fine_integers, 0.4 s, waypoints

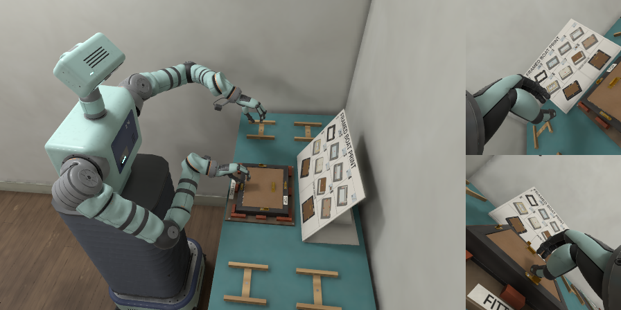R 474 73 65, 62 1 -79, 79 0 62, 23, tips 13 21 104, 20 56 105, 5 56 105. L 512 242 222, 33 -5 -94, -93 13 -34, 21, tips 13 -22 104, 20 -56 106, 6 -56 105. Base. Camera 573 -752 1017, -12 70 -70, 99 12 -4
47436,7310,6498,18329,18446,6425,2275,1258,2069,10403,1993,5608,10517,514,5601,10511,51190,24247,22198,-18940,21879,-3799,2126,1262,-2201,10434,2020,-5557,10572,573,-5615,10511,0,0,0

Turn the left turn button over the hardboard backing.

47063,7064,10698,18407,19885,5591,2159,1246,2109,10404,1995,5596,10518,515,5640,10524,51193,24218,22183,-18934,21876,-3787,2063,1277,-2268,10399,2022,-5553,10574,576,-5621,10508,3,-5,0
